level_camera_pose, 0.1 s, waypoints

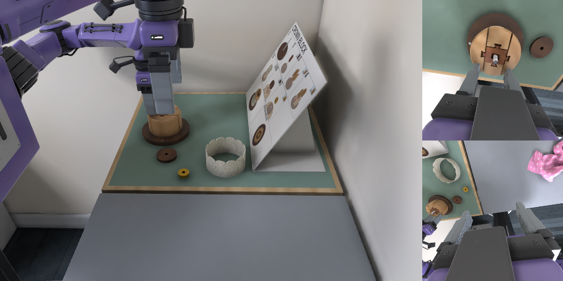R -77 271 513, 0 100 0, -3 0 -100, 94. L -188 517 888, 0 100 1, -5 1 -100, 52. Base. Camera 614, -2 59 81, 100 3 0
R481568378500600500497500400094 L453629472500600501495501400052 B500500500

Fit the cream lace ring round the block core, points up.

R480568378 L456622469500600500495500400052
